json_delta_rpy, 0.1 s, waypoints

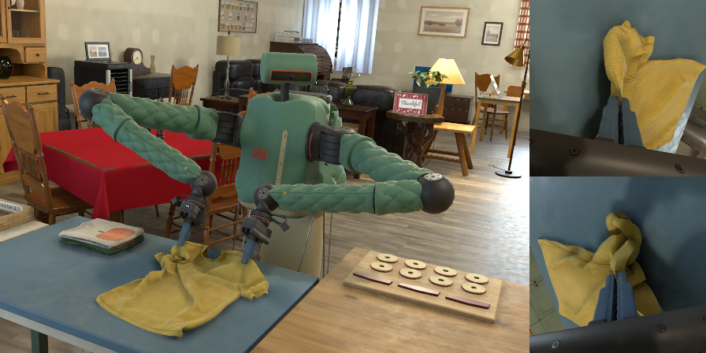R 652 -62 70, 59 0 -81, -81 -9 -58, 2. L 653 173 65, 59 0 -81, 80 -14 58, 3. Base. Camera 2075 891 746, -87 -41 -25, -44 90 6

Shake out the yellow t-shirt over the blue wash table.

{"right": {"position": {"x": -4.5, "y": 0.0, "z": 4.0}, "rotation": {"roll": 0.1, "pitch": -0.2, "yaw": 0.0}, "grip": 0.00}, "left": {"position": {"x": -4.5, "y": 0.0, "z": 4.0}, "rotation": {"roll": 0.0, "pitch": -0.2, "yaw": 0.0}, "grip": 0.00}, "base": {"forward": -71.1, "left": -0.2, "turn_left": -0.1}}
